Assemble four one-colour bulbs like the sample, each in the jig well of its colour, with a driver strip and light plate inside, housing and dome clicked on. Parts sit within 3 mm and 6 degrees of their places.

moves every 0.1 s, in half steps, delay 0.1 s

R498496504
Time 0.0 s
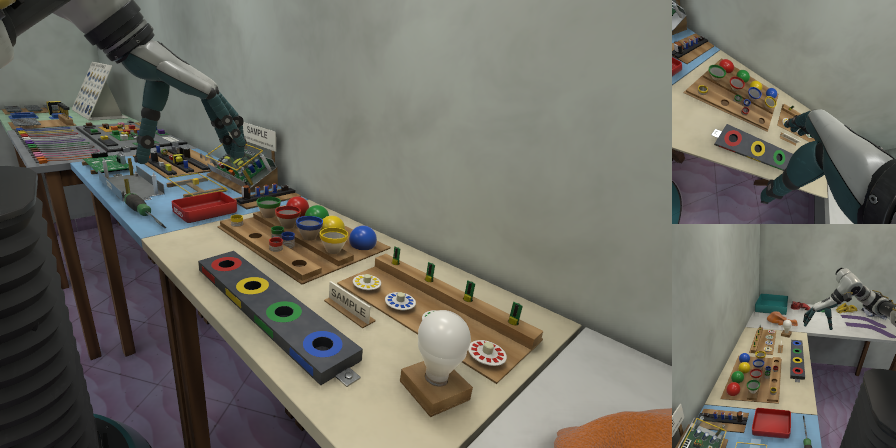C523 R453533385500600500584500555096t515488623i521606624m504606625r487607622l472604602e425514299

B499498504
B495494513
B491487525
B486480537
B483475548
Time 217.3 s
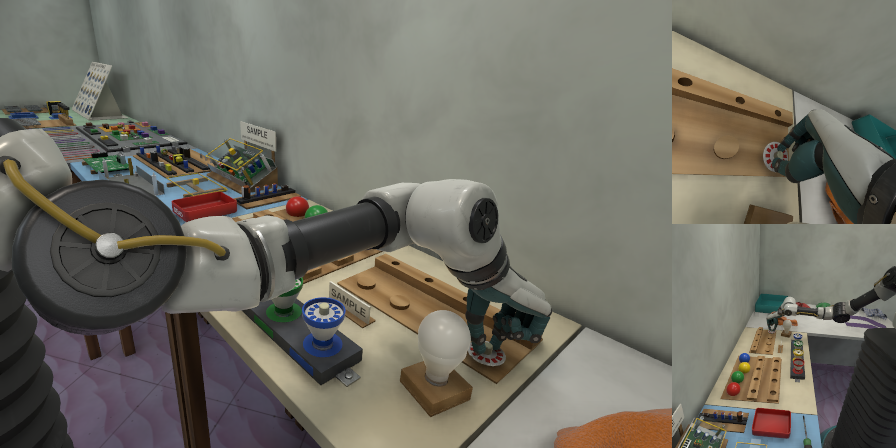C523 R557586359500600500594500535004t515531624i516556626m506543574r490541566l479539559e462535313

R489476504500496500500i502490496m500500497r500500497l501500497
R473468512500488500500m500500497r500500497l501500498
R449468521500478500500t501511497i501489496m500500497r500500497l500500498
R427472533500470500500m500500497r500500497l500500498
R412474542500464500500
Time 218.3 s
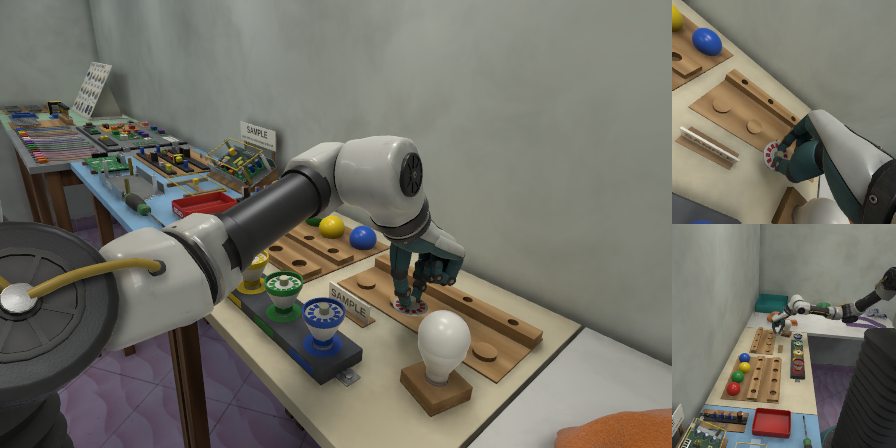C523 R529576373501600500572500569002t515533624i516556625m507544565r490541558l479540553e455538299

R400478550500458500500
R400480550502458501500r499501499l500501499
R400478550502458501500
R400478550499458502500
R400478550499458502500
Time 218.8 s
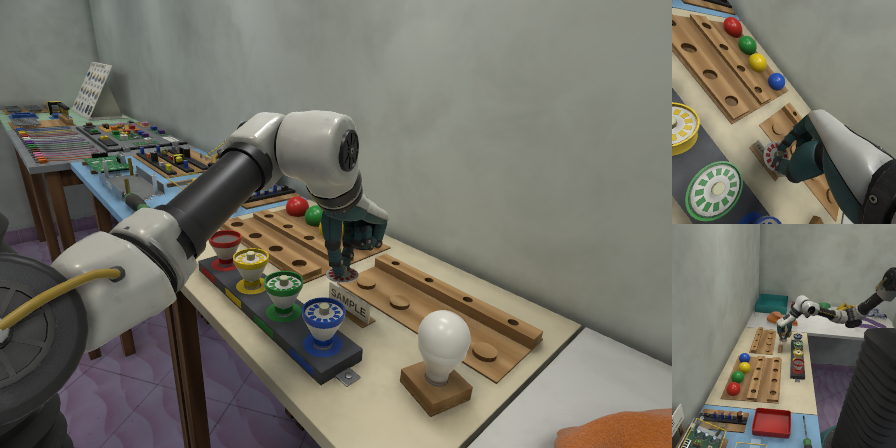C523 R505572385501600500543500590002t515533624i516556625m507545563r490543556l478542551e449544301

R401478551499460502500
R401478551500460500500
R400478550502458501500
R402478549502458501500
R402480549499460502500
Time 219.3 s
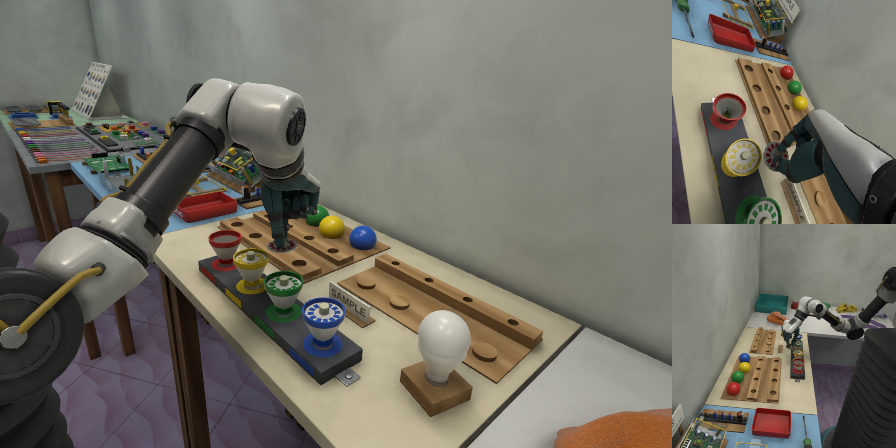C523 R480567397501600500509500600002t515533624i516556625m507545563r490543556l478542551e437553316

R405486548499462502500
R416496542500466500500
R431508533500470500500
R456518520500480500500
R481522509499490502500
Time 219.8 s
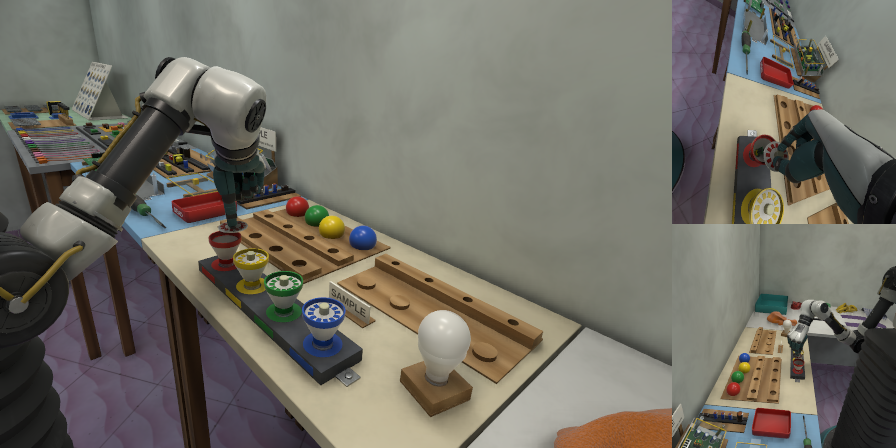C523 R459566408500600500478500598002t515533624i516556625m507545563r490543556l478542551e419557337

R495516502499496502500
R498508499
hold
R497498501
hold
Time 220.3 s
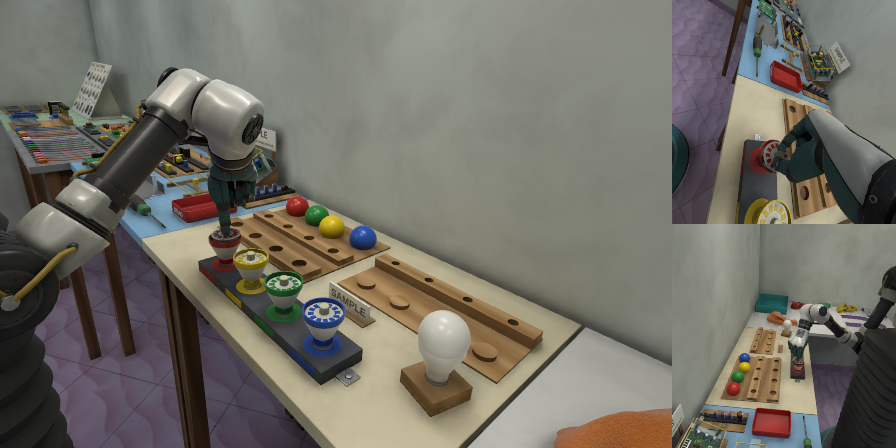C523 R457570409499600500473500596002t515533624i516556625m507545563r490543556l478542551e416557338

hold
hold
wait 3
R499498502
hold
hold
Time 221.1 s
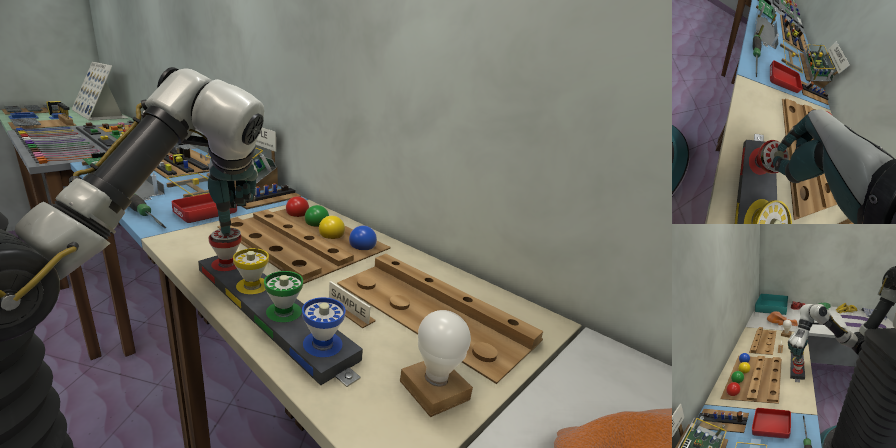C523 R457570409499600500473500596002t515533624i516556625m507545563r490543556l478542551e416557338

R498498499
hold
R496500498
R496502500501500503500
R494504499502500505500
R496506498
R498506499
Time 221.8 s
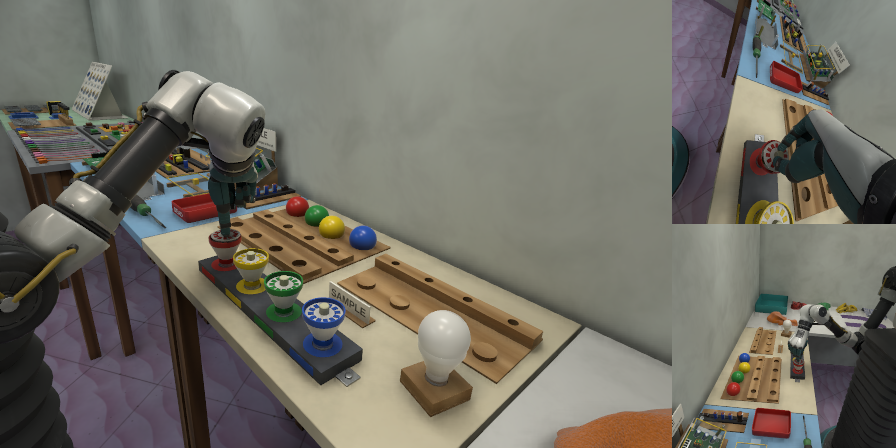C523 R457570409498600501473499596002t515533624i516556625m507545563r490543556l478542551e417557337

R497506501
R497506501
R497504501
R498502499
hold
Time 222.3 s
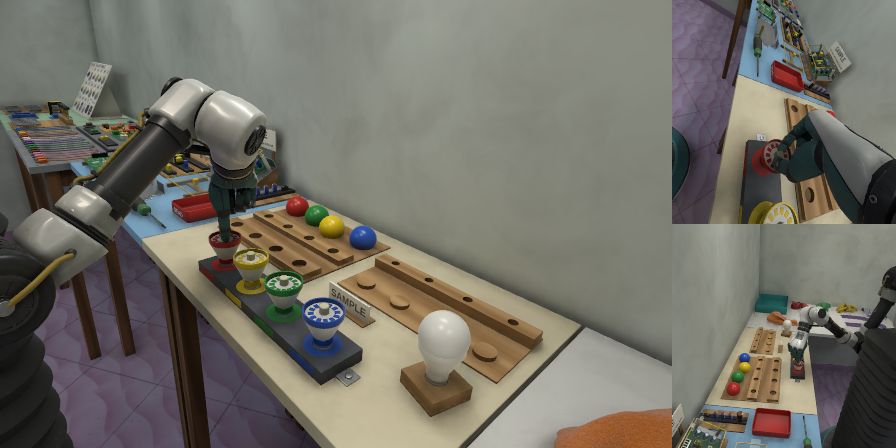C523 R457572409497600501473498596002t515533624i516556625m507545563r490543556l478542551e417557336

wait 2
Rt501506499i501495499
R497496501t500499500i500499500
R497492501t500498500i500502500
R497488501t500496500i500504500
R497480501t500493500i499511500m500500502r500499502l500499501
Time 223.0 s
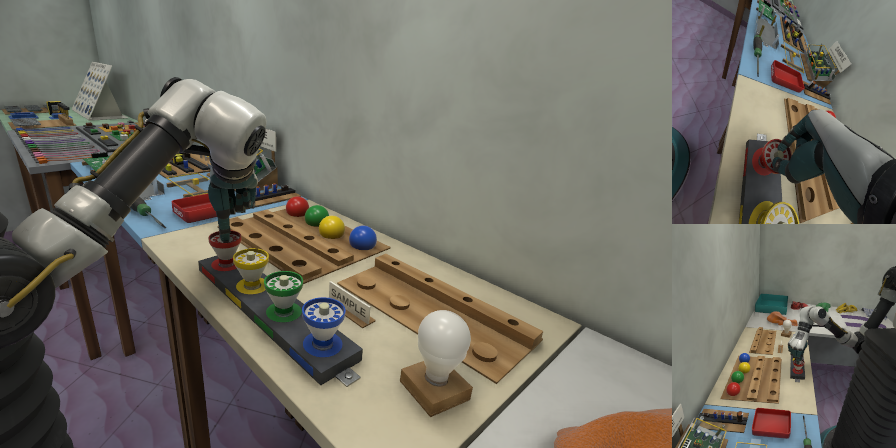C523 R456572409497600501473498596005t515531624i516557626m507545563r490543556l478542551e417557336

R497474501t500494500m500497504r501497503l500500503
R498470499t500498500m500499507r500498506l500499503
R498472499m500500504r500499504l501498506
R500480500m500500502r500500503
Ri500499500m500500502r500500502l500500503
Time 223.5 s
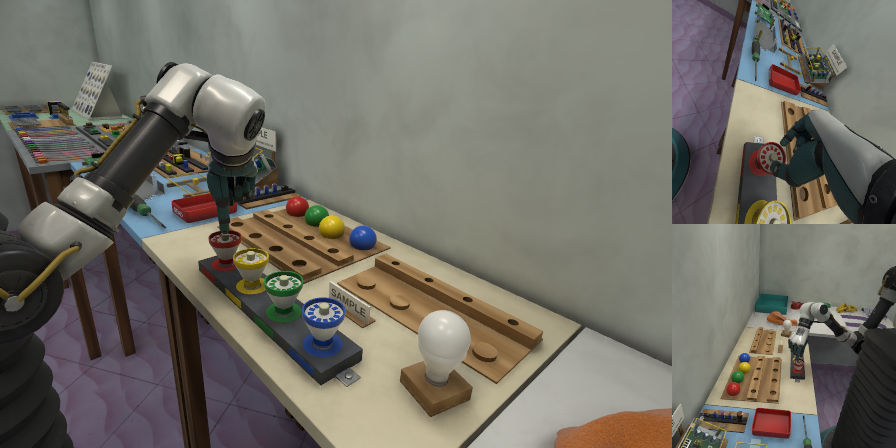C523 R456567409497600501473498596015t515526624i515568626m507543569r490540561l478540555e418557337

R497496501r500500502l500500502
Rm500500502r500500502
Rm499500502r500500502
Rm499500502r500500502
Rm500500502
Rt500496501i500506501m500500505
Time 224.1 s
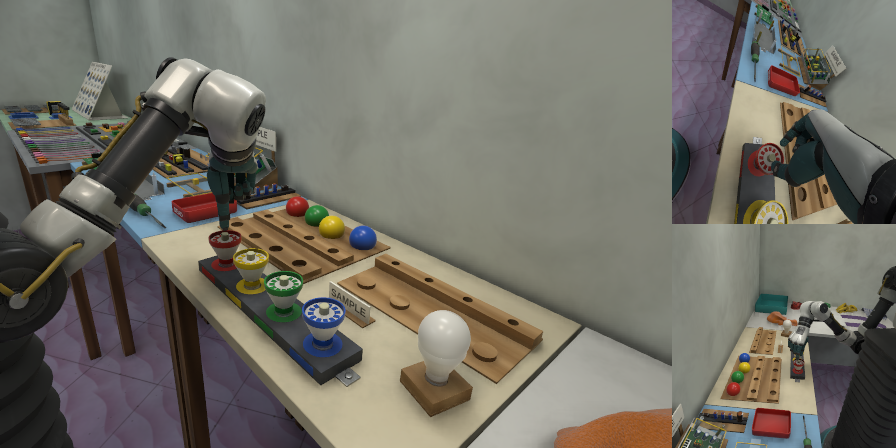C523 R457566409497600501473498596014t515526624i515567626m506543572r490540565l478539559e419556338

Rt500485503i500518502m499505524
Rt500472501i503528500m498528544
Rt500469498i506529498m499549545
Rt500477496i505519497m500555525
Ri506510498m502534506
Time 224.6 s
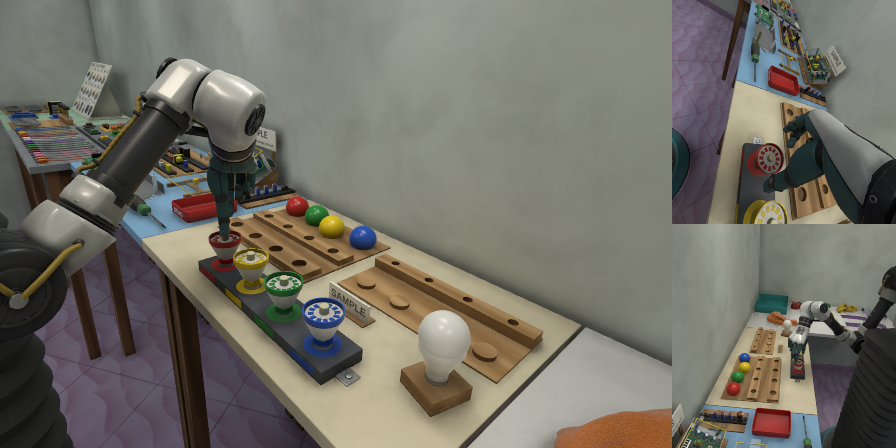C523 R457566409497600501473498596068t515499626i518596626m504569619r490540566l478539559e419557338

Rm502517499
Ri502501500
hold
B501502499
B504510494
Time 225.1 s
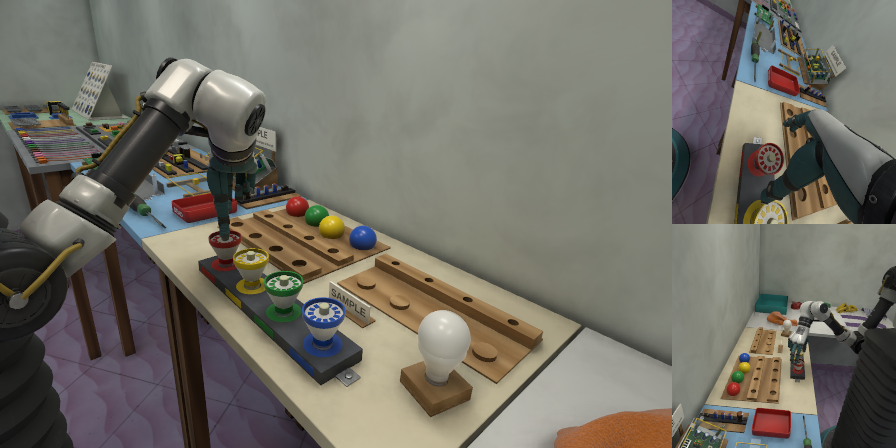C523 R457566409497600501473498596096t515488623i524606624m507606625r490540566l478539559e419557338

B509522487
B515534480
B520544474
B523552470
B524555468
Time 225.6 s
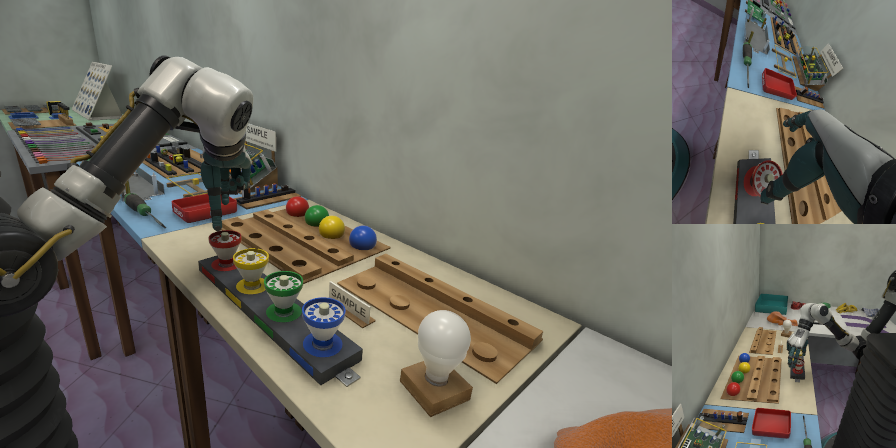C523 R452566418497600501480498598096t515488623i524606624m507606625r490540566l478539559e410556349

B525556467
B524553468
B521546472
B517538477
B511526484
